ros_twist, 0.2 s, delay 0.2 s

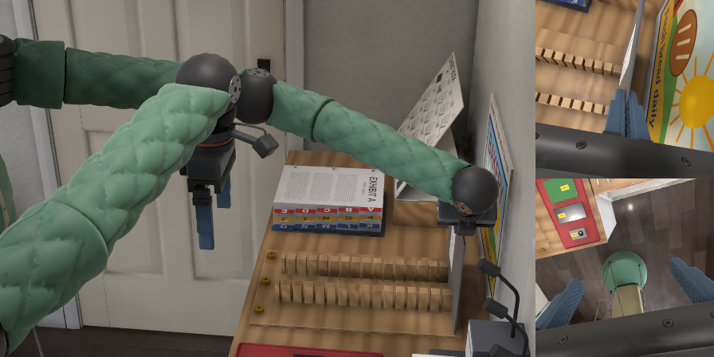R 625 -148 488, 0 0 -100, 0 -100 0, 110. L 1027 339 214, -2 65 -76, 100 2 0, 3. Base. Camera 869 -1155 1081, -14 88 -46, 99 15 -2

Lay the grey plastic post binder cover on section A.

right_twist: {linear: {x: 0.003, y: 0.000, z: -0.002}, angular: {x: 0.00, y: 0.00, z: 0.00}}
right_gripper: {position: 0.110}
left_twist: {linear: {x: -0.001, y: 0.001, z: 0.101}, angular: {x: 0.01, y: 0.01, z: 0.00}}
left_gripper: {position: 0.000}
cmd_vel: {linear: {x: 0.000, y: 0.000}, angular: {z: 0.00}}
